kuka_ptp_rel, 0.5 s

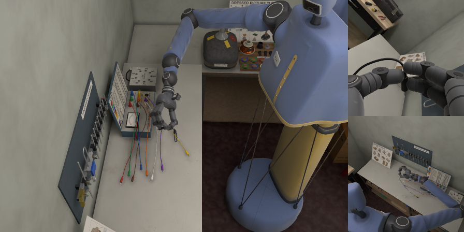R joints 54 50 -68 120 -20 -4 111, 725 52 1192, 34 91 -24, 71 -8 70, 0, tips 0 -14 159, 15 4 160, -15 12 161. Torso joints 866. Base. Camera 898 1048 2503, -14 -62 -77, -97 24 -2

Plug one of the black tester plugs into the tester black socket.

PTP_REL {A1 -2.00, A2 -0.18, A3 5.76, A4 3.09, A5 5.92, A6 -1.84, A7 17.97}
